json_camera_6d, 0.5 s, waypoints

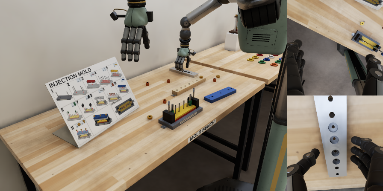R 284 -201 1741, 2 90 43, -71 31 -63, 66, tips 0 -43 145, 23 41 146, 0 41 146, -23 41 146. L -16 -159 859, 4 89 45, 38 -43 82, 126, tips 0 76 145, 23 -74 147, 0 -74 147, -23 -74 147. Base. Camera 655, -4 -89 -45
{"right": {"position": [0.284, -0.201, 1.741], "rotation": [0.700, 0.290, -0.653, -0.714, 0.314, -0.626], "gripper": 0.066, "thumb": [0.000, -0.043, 0.145], "index": [0.023, 0.041, 0.146], "middle": [0.000, 0.041, 0.146], "ring": [-0.023, 0.041, 0.146]}, "left": {"position": [-0.016, -0.159, 0.859], "rotation": [-0.923, -0.139, 0.360, 0.384, -0.427, 0.819], "gripper": 0.126, "thumb": [0.000, 0.076, 0.145], "index": [0.023, -0.074, 0.147], "middle": [0.000, -0.074, 0.147], "ring": [-0.023, -0.074, 0.147]}, "base": [0.000, 0.000, 0.000]}

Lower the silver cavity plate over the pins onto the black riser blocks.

{"right": {"position": [0.283, -0.197, 1.740], "rotation": [0.700, 0.297, -0.649, -0.714, 0.317, -0.624], "gripper": 0.066, "thumb": [0.000, -0.043, 0.145], "index": [0.023, 0.041, 0.146], "middle": [0.000, 0.041, 0.146], "ring": [-0.023, 0.041, 0.147]}, "left": {"position": [-0.016, -0.159, 0.859], "rotation": [-0.923, -0.139, 0.360, 0.384, -0.428, 0.818], "gripper": 0.126, "thumb": [0.000, 0.076, 0.145], "index": [0.023, -0.074, 0.147], "middle": [0.000, -0.074, 0.147], "ring": [-0.023, -0.074, 0.147]}, "base": [0.000, 0.000, 0.000]}
